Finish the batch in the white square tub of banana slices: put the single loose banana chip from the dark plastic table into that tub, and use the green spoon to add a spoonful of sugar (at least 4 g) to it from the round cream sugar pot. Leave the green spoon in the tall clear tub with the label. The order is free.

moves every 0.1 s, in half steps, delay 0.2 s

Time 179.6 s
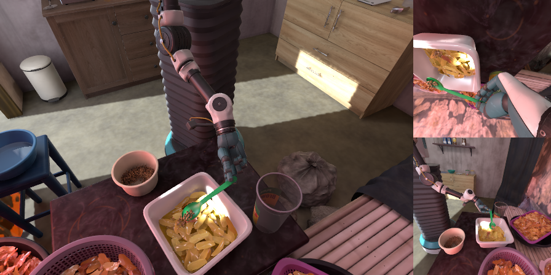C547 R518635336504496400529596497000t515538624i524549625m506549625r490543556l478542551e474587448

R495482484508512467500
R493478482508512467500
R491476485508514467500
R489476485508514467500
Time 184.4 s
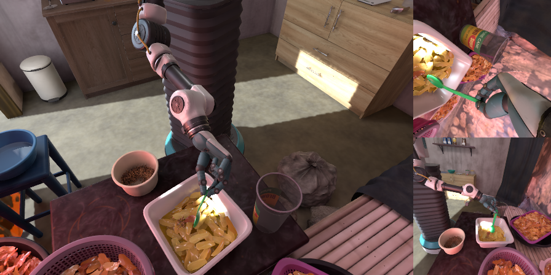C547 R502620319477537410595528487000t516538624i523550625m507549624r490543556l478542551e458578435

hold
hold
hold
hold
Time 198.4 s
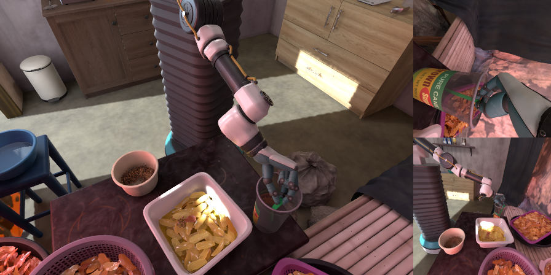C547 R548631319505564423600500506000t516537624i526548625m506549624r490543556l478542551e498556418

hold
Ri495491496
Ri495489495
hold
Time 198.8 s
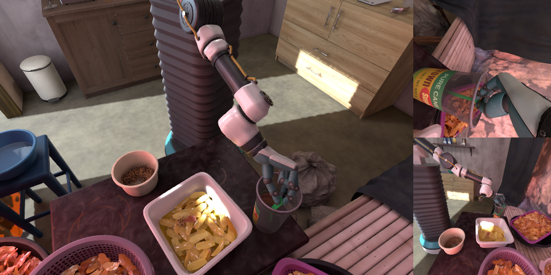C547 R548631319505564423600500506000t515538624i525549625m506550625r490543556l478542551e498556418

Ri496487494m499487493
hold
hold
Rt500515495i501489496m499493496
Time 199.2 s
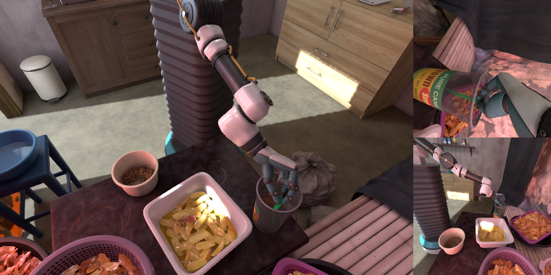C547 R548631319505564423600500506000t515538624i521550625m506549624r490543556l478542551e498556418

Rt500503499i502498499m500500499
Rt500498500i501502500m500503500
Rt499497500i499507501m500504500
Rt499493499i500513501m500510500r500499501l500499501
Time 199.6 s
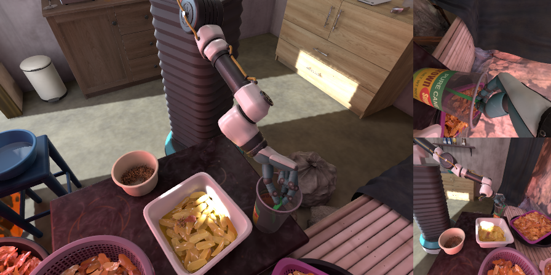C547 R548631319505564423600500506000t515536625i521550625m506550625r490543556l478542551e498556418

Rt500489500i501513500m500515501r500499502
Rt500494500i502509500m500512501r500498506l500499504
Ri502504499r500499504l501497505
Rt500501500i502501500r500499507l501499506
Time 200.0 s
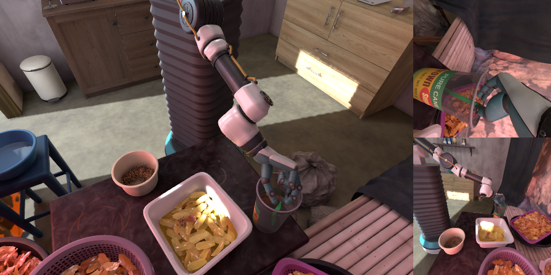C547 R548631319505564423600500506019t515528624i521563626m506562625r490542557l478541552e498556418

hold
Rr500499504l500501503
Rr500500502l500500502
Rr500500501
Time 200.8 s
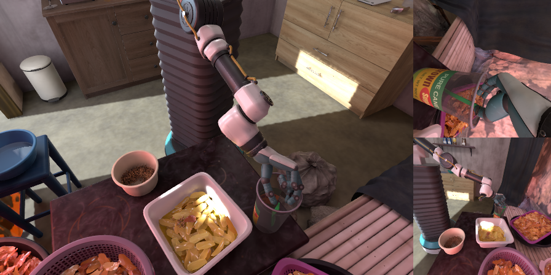C547 R548631319505564423600500506023t515528624i524565626m506566626r490540566l478539559e498556418

R497466520
R497454522
R498446526
R494442528
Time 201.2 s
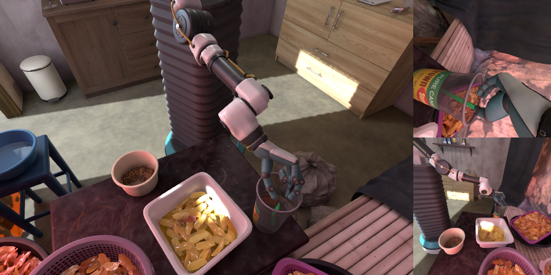C547 R548626321505564423600500506022t515528624i524565626m506566626r490540566l478539559e492566424

R488440537
R481436549
R478432556
R478432558
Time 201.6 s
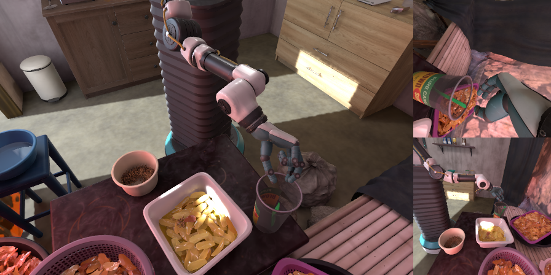C547 R546615327505564423600500506022t515528624i524565626m506566626r490540566l478539559e483575430

R481440549
R486454537
R491472523
R497486510
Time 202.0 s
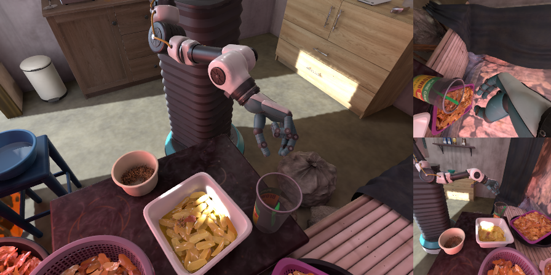C547 R542603338505564423600500506022t515528624i524565626m506566626r490540566l478539559e471580435

hold
hold
hold
hold
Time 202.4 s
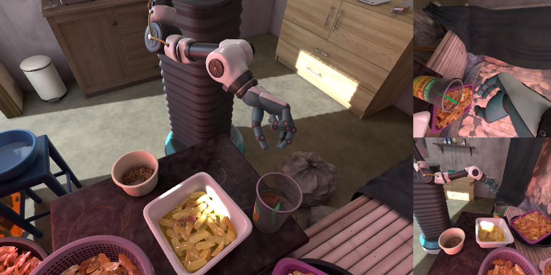C547 R541601339505564423600500506022t515528624i524565626m506566626r490540566l478539559e467580436

hold
hold
hold
hold
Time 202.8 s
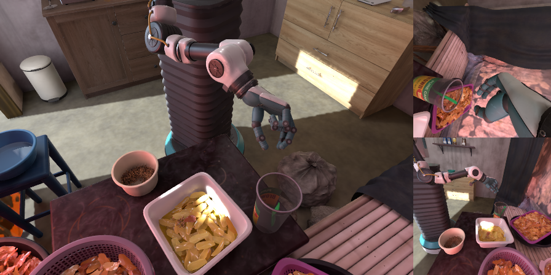C547 R541601339505564423600500506022t515528624i524565626m506566626r490540566l478539559e468580436

hold
hold
hold
hold
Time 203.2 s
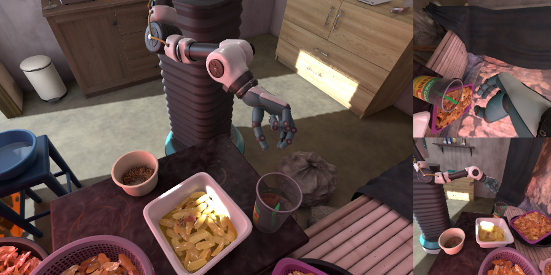C547 R541601339505564423600500506022t515528624i524565626m506566626r490540566l478539559e468580436

hold
hold
hold
hold
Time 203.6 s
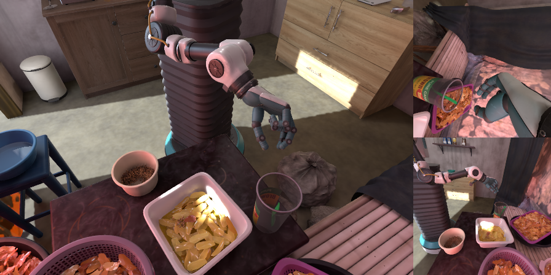C547 R541601339505564423600500506022t515528624i524565626m506566626r490540566l478539559e468580436

hold
hold
hold
hold
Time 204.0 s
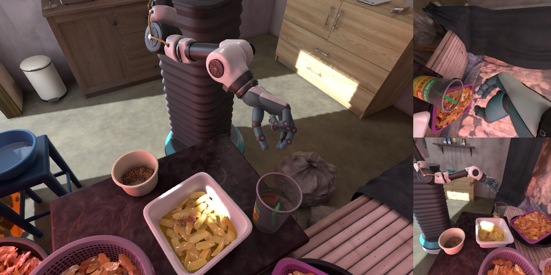C547 R541601339505564423600500506022t515528624i524565626m506566626r490540566l478539559e468580436

hold
hold
hold
hold
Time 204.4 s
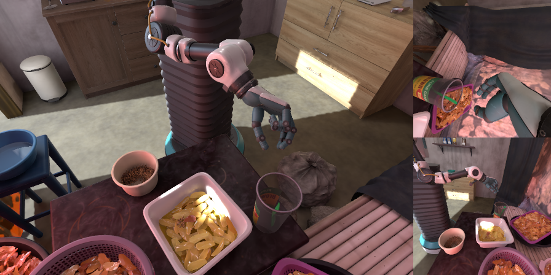C547 R541601339505564423600500506022t515528624i524565626m506566626r490540566l478539559e468580436

hold
hold
hold
hold
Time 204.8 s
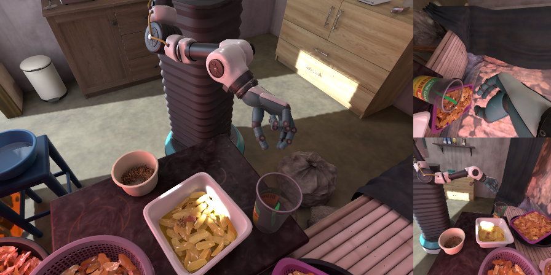C547 R541601339505564423600500506022t515528624i524565626m506566626r490540566l478539559e468580436

hold
hold
hold
hold
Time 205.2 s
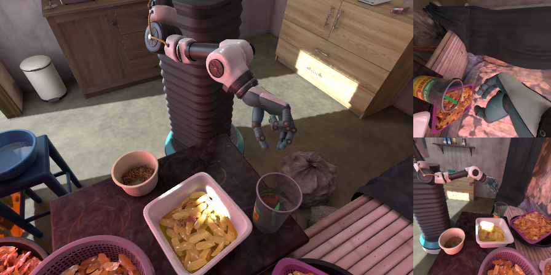C547 R541601339505564423600500506022t515528624i524565626m506566626r490540566l478539559e468580436

hold
hold
hold
hold
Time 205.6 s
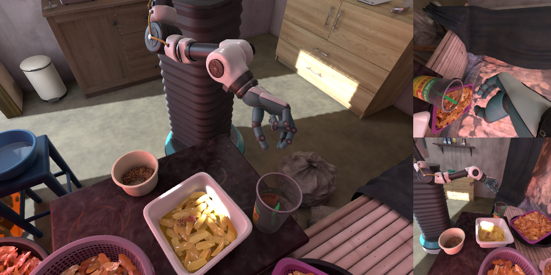C547 R541601339505564423600500506022t515528624i524565626m506566626r490540566l478539559e468580436

hold
hold
hold
hold
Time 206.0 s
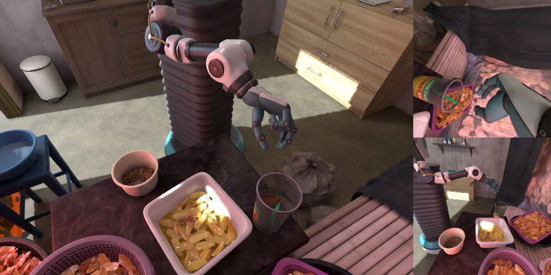C547 R541601339505564423600500506022t515528624i524565626m506566626r490540566l478539559e468580436

hold
hold
hold
hold
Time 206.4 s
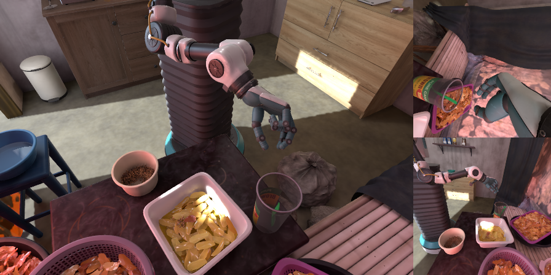C547 R541601339505564423600500506022t515528624i524565626m506566626r490540566l478539559e468580436

hold
hold
hold
hold
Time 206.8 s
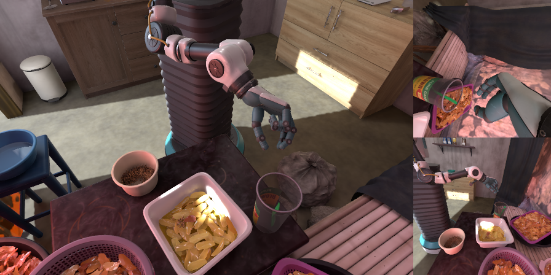C547 R541601339505564423600500506022t515528624i524565626m506566626r490540566l478539559e468580436

hold
hold
hold
hold
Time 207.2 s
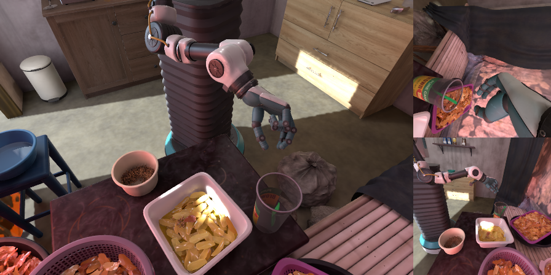C547 R541601339505564423600500506022t515528624i524565626m506566626r490540566l478539559e468580436

hold
hold
hold
hold
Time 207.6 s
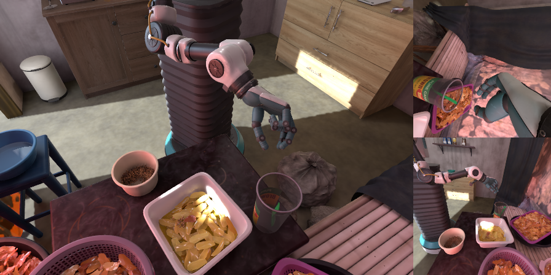C547 R541601339505564423600500506022t515528624i524565626m506566626r490540566l478539559e468580436

hold
hold
hold
hold
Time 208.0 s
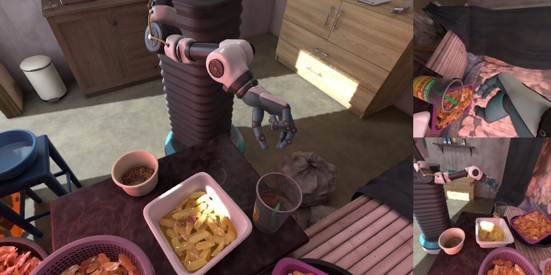C547 R541601339505564423600500506022t515528624i524565626m506566626r490540566l478539559e468580436

hold
hold
hold
hold
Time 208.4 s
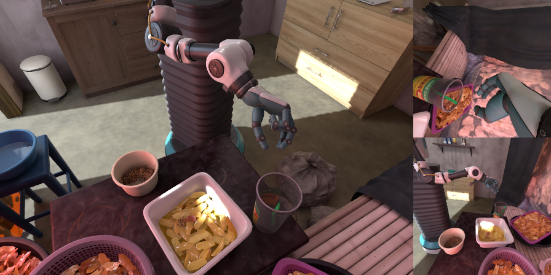C547 R541601339505564423600500506022t515528624i524565626m506566626r490540566l478539559e468580436

hold
hold
hold
hold
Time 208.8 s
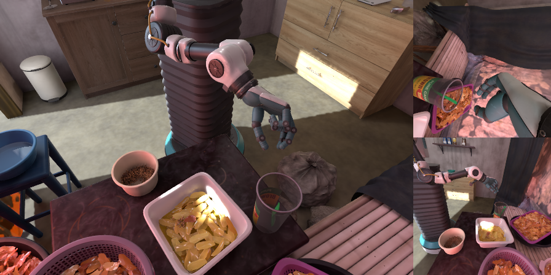C547 R541601339505564423600500506022t515528624i524565626m506566626r490540566l478539559e468580436

hold
hold
hold
hold
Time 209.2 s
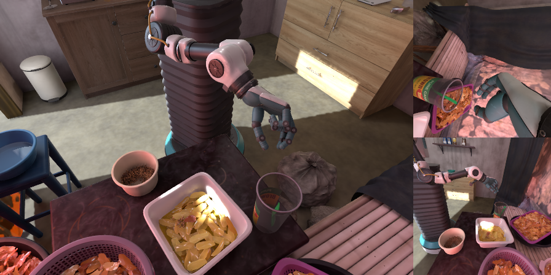C547 R541601339505564423600500506022t515528624i524565626m506566626r490540566l478539559e468580436

hold
hold
hold
hold
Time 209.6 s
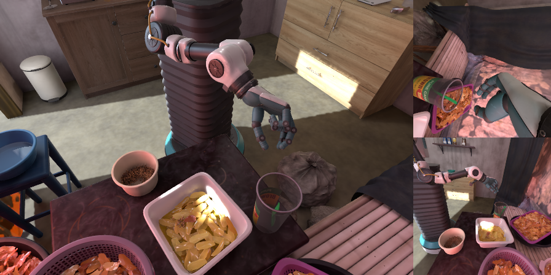C547 R541601339505564423600500506022t515528624i524565626m506566626r490540566l478539559e468580436

hold
hold
hold
hold
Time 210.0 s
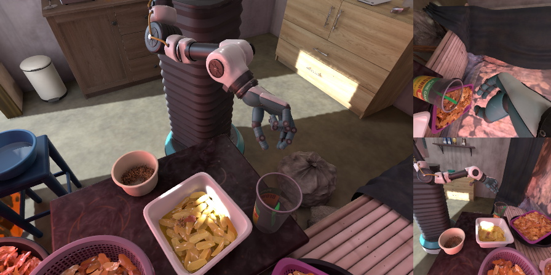C547 R541601339505564423600500506022t515528624i524565626m506566626r490540566l478539559e468580436

hold
hold
hold
hold
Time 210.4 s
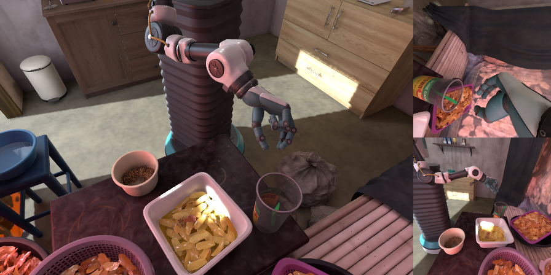C547 R541601339505564423600500506022t515528624i524565626m506566626r490540566l478539559e468580436

hold
hold
hold
hold
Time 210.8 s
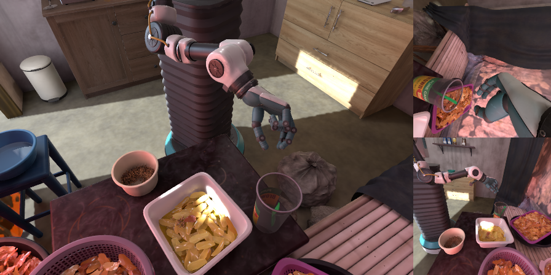C547 R541601339505564423600500506022t515528624i524565626m506566626r490540566l478539559e468580436

hold
hold
hold
hold
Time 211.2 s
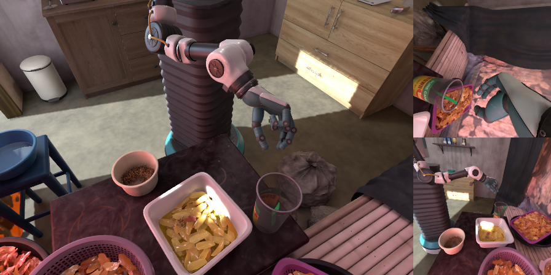C547 R541601339505564423600500506022t515528624i524565626m506566626r490540566l478539559e468580436

hold
hold
hold
hold
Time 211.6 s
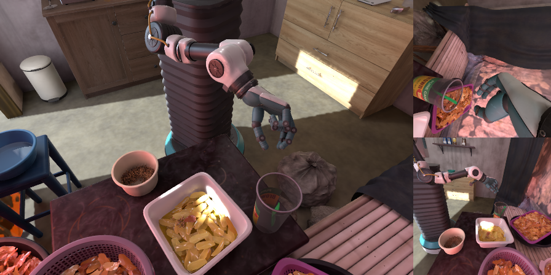C547 R541601339505564423600500506022t515528624i524565626m506566626r490540566l478539559e468580436

hold
hold
hold
hold
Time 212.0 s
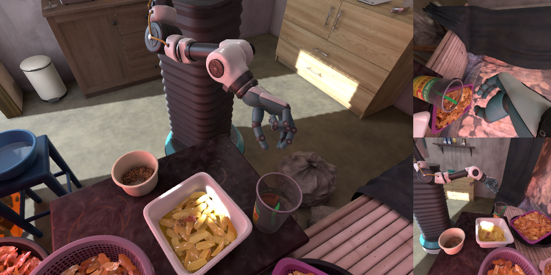C547 R541601339505564423600500506022t515528624i524565626m506566626r490540566l478539559e468580436

hold
hold
hold
hold
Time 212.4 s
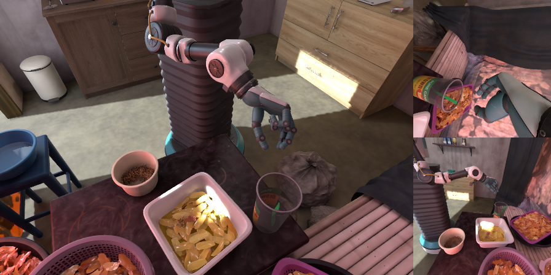C547 R541601339505564423600500506022t515528624i524565626m506566626r490540566l478539559e468580436

hold
hold
hold
hold
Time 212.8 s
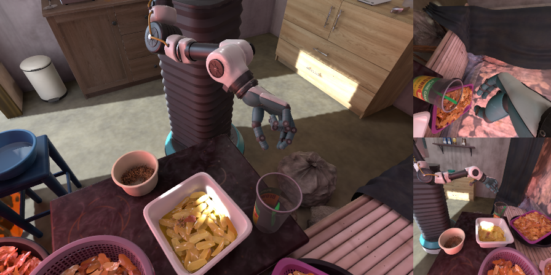C547 R541601339505564423600500506022t515528624i524565626m506566626r490540566l478539559e468580436

done
